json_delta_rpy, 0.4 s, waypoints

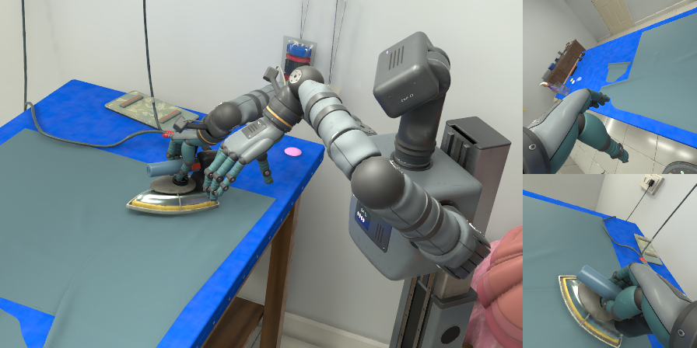R 360 -444 85, 20 3 -98, 19 -98 1, 7, tips 16 34 123, 22 59 125, 5 54 122, -13 54 121, -28 61 109. L 375 -75 290, 0 0 -100, -100 0 0, 96, tips 15 12 123, 21 -106 124, 4 -106 125, -13 -107 122, -28 -104 102. Camera 894 1024 1067, -39 -76 -53, -91 40 9

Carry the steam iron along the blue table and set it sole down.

{"right": {"position": {"x": 0.0, "y": 0.2, "z": 0.7}, "rotation": {"roll": 0.0, "pitch": 0.1, "yaw": 0.1}, "grip": 0.00, "thumb": {"thumb_x": 2.6, "thumb_y": 26.3, "thumb_z": -12.2}, "index": {"index_x": -1.8, "index_y": -16.1, "index_z": -6.2}, "middle": {"middle_x": 0.1, "middle_y": -2.4, "middle_z": -0.9}, "ring": {"ring_x": 0.5, "ring_y": -0.6, "ring_z": -0.5}, "little": {"little_x": 0.9, "little_y": -2.7, "little_z": -0.3}}, "left": {"position": {"x": -0.2, "y": 0.2, "z": 0.2}}}
